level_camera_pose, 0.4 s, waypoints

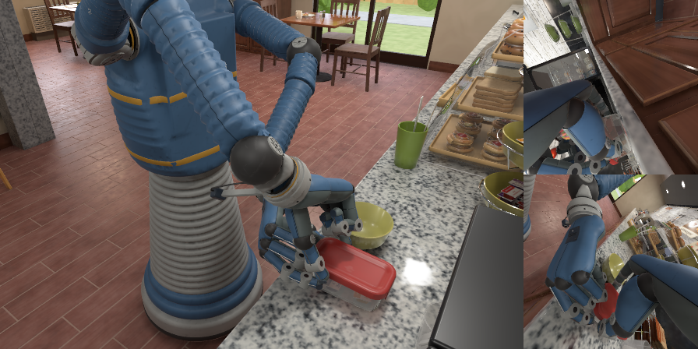R 147 550 583, 35 91 -24, 56 0 83, 60, tips 27 16 198, 26 132 200, 11 72 101, -19 69 90. L 130 597 593, 79 24 -57, 58 0 81, 45, tips 26 -26 198, 26 -123 199, 11 -72 102, -18 -68 90. Camera 632, 0 52 85, 100 1 0
R537638396535591476556500583060t500500500i500500500m500500500r500500500 L533649398579524443558500581045t500500500i500500500m500500500r500500500

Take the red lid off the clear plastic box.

R537636396535591476556500583045t503537495i504466496r500499500 L533649398579524443558500581030t502464493i505533493r500501501
